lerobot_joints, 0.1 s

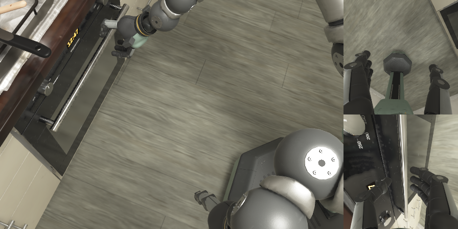R joints -20 122 -8 105 -37 -17 -20, 554 -636 767, 50 -43 -75, -54 52 -66, 42, tips 0 -31 145, 23 29 146, 0 29 146, -23 29 146. L joints 143 -13 -135 60 -74 72 -119, 560 -22 999, 0 0 -100, 0 -100 0, 126, tips 0 76 145, 23 -74 147, 0 -74 147, -23 -74 147. Torso joints 482. Camera 692 -46 1578, -23 -34 -91, -91 40 8
{"right_j1.pos": -19.7, "right_j2.pos": 122.3, "right_j3.pos": -7.9, "right_j4.pos": 104.9, "right_j5.pos": -36.9, "right_j6.pos": -16.9, "right_j7.pos": -20.1, "right_grip.pos": 33, "right_thumb_x.pos": 0.0, "right_thumb_y.pos": -30.8, "right_thumb_z.pos": 144.7, "right_index_x.pos": 23.0, "right_index_y.pos": 28.9, "right_index_z.pos": 146.4, "right_middle_x.pos": 0.0, "right_middle_y.pos": 28.9, "right_middle_z.pos": 146.4, "right_ring_x.pos": -23.0, "right_ring_y.pos": 28.9, "right_ring_z.pos": 146.4, "left_j1.pos": 143.3, "left_j2.pos": -12.6, "left_j3.pos": -134.7, "left_j4.pos": 60.4, "left_j5.pos": -74.0, "left_j6.pos": 71.7, "left_j7.pos": -119.2, "left_grip.pos": 100, "left_thumb_x.pos": 0.0, "left_thumb_y.pos": 75.7, "left_thumb_z.pos": 144.9, "left_index_x.pos": 23.0, "left_index_y.pos": -74.1, "left_index_z.pos": 146.5, "left_middle_x.pos": 0.0, "left_middle_y.pos": -74.1, "left_middle_z.pos": 146.5, "left_ring_x.pos": -23.0, "left_ring_y.pos": -74.1, "left_ring_z.pos": 146.5, "t1.pos": 482.1}

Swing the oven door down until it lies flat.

{"right_j1.pos": -21.3, "right_j2.pos": 122.0, "right_j3.pos": -7.1, "right_j4.pos": 103.9, "right_j5.pos": -36.3, "right_j6.pos": -17.1, "right_j7.pos": -20.4, "right_grip.pos": 34, "right_thumb_x.pos": 0.0, "right_thumb_y.pos": -30.5, "right_thumb_z.pos": 144.6, "right_index_x.pos": 23.0, "right_index_y.pos": 28.6, "right_index_z.pos": 146.6, "right_middle_x.pos": 0.0, "right_middle_y.pos": 28.6, "right_middle_z.pos": 146.6, "right_ring_x.pos": -23.0, "right_ring_y.pos": 28.6, "right_ring_z.pos": 146.6, "left_j1.pos": 143.3, "left_j2.pos": -12.6, "left_j3.pos": -134.8, "left_j4.pos": 60.3, "left_j5.pos": -73.9, "left_j6.pos": 71.8, "left_j7.pos": -119.3, "left_grip.pos": 100, "left_thumb_x.pos": 0.0, "left_thumb_y.pos": 75.7, "left_thumb_z.pos": 144.9, "left_index_x.pos": 23.0, "left_index_y.pos": -74.1, "left_index_z.pos": 146.5, "left_middle_x.pos": 0.0, "left_middle_y.pos": -74.1, "left_middle_z.pos": 146.5, "left_ring_x.pos": -23.0, "left_ring_y.pos": -74.1, "left_ring_z.pos": 146.5, "t1.pos": 482.1}
